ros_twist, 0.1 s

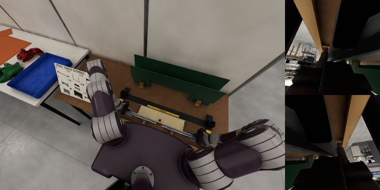R 271 -244 816, 2 67 -74, -100 2 -1, 30. L 278 223 817, 1 -67 -74, 100 0 1, 30. Base. Camera 6 24 1689, 47 18 -86, 35 -93 0

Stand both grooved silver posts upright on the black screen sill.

right_twist: {linear: {x: 0.043, y: -0.051, z: 0.120}, angular: {x: -0.43, y: -0.16, z: -0.11}}
right_gripper: {position: 0.020}
left_twist: {linear: {x: 0.057, y: 0.043, z: 0.114}, angular: {x: 0.47, y: -0.34, z: 0.03}}
left_gripper: {position: 0.000}
cmd_vel: {linear: {x: 0.000, y: 0.000}, angular: {z: 0.00}}
